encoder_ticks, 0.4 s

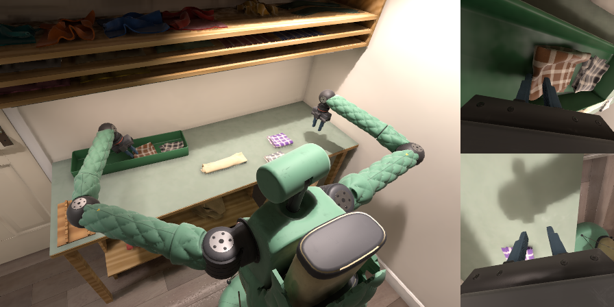R joints 126 89 -115 107 93 -99 -76, 601 -667 133, 0 0 -100, -100 -7 0, 39. L joints 86 50 -86 71 112 -83 -166, 926 400 35, -4 -44 -90, -8 -89 44, 23. Torso joints 459. Base. Camera -263 420 1045, 64 -36 -68, -45 -89 4
3479,3061,734,3264,3112,917,1180,39,3027,2617,1075,2852,3325,1099,158,23,459,0,0,2048

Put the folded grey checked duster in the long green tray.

3475,3061,739,3264,3112,917,1179,39,3088,2609,1029,2878,3252,1067,206,23,459,0,0,2048
